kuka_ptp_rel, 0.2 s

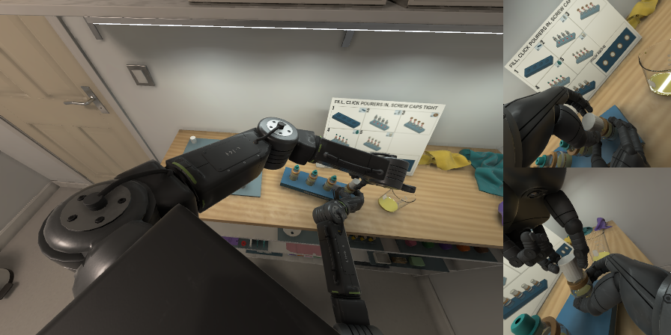R joints 14 -1 -34 83 -55 -61 144, 598 -69 906, 84 29 -45, 32 -95 0, 29, tips 13 18 104, 20 59 105, 6 59 105, -9 36 47, -18 35 42. L joints 78 -2 -97 64 44 -78 93, 601 -68 964, -1 0 -100, -95 -30 1, 33, tips 12 -17 104, 20 -62 106, 6 -62 105, -8 -34 55, -18 -33 50. Torso joints 812. Base. Head 36 52. Camera 115 44 1474, 49 36 -79, 59 -81 0

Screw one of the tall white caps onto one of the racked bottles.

R: GRIP(13.8)
L: PTP_REL {A1 -0.01, A2 0.34, A3 -0.08, A4 0.44, A5 -0.06, A6 0.61, A7 -0.61}
L: GRIP(24.5)
L: SET_thumb({thumb_x -0.1, thumb_y -4.9, thumb_z 0.0})
L: SET_index({index_x 0.0, index_y 5.9, index_z 0.0})
L: SET_middle({middle_x 0.1, middle_y 5.3, middle_z 0.1})
